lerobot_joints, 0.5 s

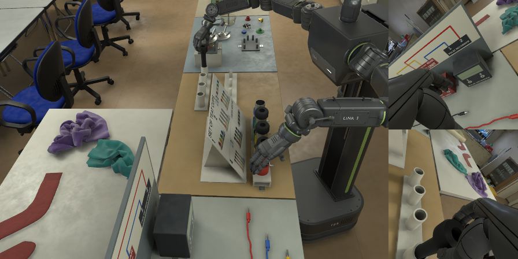R joints 81 81 -94 64 127 -56 -61, 489 -562 197, 0 1 -100, 87 50 0, 37, tips 13 15 104, 17 65 105, 3 65 105, -11 61 102, -23 62 92. L joints 125 72 -119 88 90 -59 16, 563 440 355, 0 0 -100, -100 0 0, 81, tips 13 10 103, 18 -89 104, 3 -90 105, -11 -90 102, -24 -88 86. Torso joints 767. Base. Camera 893 1071 1140, -14 -73 -67, -96 25 -8
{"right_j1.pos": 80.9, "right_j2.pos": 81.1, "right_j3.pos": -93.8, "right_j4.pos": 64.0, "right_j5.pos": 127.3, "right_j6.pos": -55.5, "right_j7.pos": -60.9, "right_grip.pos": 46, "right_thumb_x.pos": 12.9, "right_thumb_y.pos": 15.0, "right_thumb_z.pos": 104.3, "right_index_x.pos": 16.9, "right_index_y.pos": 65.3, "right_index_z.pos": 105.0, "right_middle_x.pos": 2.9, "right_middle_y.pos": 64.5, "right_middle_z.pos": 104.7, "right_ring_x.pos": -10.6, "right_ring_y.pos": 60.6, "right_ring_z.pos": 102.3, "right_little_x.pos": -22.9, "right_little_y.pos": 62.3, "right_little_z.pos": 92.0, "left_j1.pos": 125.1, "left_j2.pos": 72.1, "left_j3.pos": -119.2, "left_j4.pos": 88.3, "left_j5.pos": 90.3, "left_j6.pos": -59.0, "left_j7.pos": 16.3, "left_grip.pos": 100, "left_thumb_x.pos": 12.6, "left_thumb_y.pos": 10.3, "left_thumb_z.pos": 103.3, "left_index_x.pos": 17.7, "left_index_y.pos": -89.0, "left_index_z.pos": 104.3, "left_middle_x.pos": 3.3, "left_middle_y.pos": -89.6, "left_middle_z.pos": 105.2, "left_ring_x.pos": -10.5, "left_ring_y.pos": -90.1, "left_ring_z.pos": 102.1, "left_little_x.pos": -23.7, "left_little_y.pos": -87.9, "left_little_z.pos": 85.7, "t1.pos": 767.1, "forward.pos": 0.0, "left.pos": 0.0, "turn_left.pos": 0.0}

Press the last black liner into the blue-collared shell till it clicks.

{"right_j1.pos": 90.5, "right_j2.pos": 83.1, "right_j3.pos": -86.6, "right_j4.pos": 69.2, "right_j5.pos": 118.3, "right_j6.pos": -70.4, "right_j7.pos": -54.9, "right_grip.pos": 23, "right_thumb_x.pos": 14.9, "right_thumb_y.pos": 41.0, "right_thumb_z.pos": 97.3, "right_index_x.pos": 17.1, "right_index_y.pos": 48.5, "right_index_z.pos": 101.7, "right_middle_x.pos": 3.2, "right_middle_y.pos": 56.0, "right_middle_z.pos": 102.7, "right_ring_x.pos": -10.6, "right_ring_y.pos": 60.1, "right_ring_z.pos": 102.3, "right_little_x.pos": -22.8, "right_little_y.pos": 61.8, "right_little_z.pos": 92.0, "left_j1.pos": 125.2, "left_j2.pos": 72.2, "left_j3.pos": -119.2, "left_j4.pos": 88.4, "left_j5.pos": 90.2, "left_j6.pos": -59.0, "left_j7.pos": 16.3, "left_grip.pos": 100, "left_thumb_x.pos": 12.6, "left_thumb_y.pos": 10.3, "left_thumb_z.pos": 103.3, "left_index_x.pos": 17.7, "left_index_y.pos": -89.0, "left_index_z.pos": 104.2, "left_middle_x.pos": 3.3, "left_middle_y.pos": -89.5, "left_middle_z.pos": 105.2, "left_ring_x.pos": -10.5, "left_ring_y.pos": -90.1, "left_ring_z.pos": 102.1, "left_little_x.pos": -23.7, "left_little_y.pos": -87.9, "left_little_z.pos": 85.7, "t1.pos": 767.2, "forward.pos": 0.0, "left.pos": 0.0, "turn_left.pos": 0.0}
